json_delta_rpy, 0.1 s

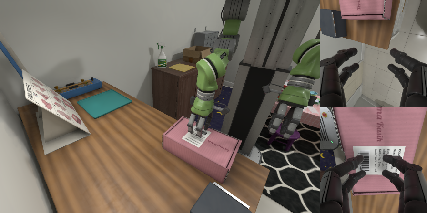R 608 -92 887, 2 0 -100, 100 2 2, 37, tips 19 -27 147, 18 26 147, -18 26 146, -18 -26 146. L 519 146 952, 44 0 -90, -90 -2 -44, 65, tips 18 40 146, 18 -40 147, -18 -40 147, -18 40 147. Base. Camera 1057 73 1287, -65 -54 -54, -63 77 -1

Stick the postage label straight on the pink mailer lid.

{"right": {"position": {"x": -2.2, "y": -0.7, "z": -0.1}, "rotation": {"roll": 0.0, "pitch": 0.0, "yaw": 0.5}, "grip": 0.18, "thumb": {"thumb_x": 0.0, "thumb_y": -7.1, "thumb_z": 3.8}, "index": {"index_x": 0.0, "index_y": 11.2, "index_z": 4.7}, "middle": {"middle_x": 0.0, "middle_y": 12.2, "middle_z": 4.9}, "ring": {"ring_x": 0.0, "ring_y": -11.3, "ring_z": 4.8}}, "left": {"grip": 0.52}}
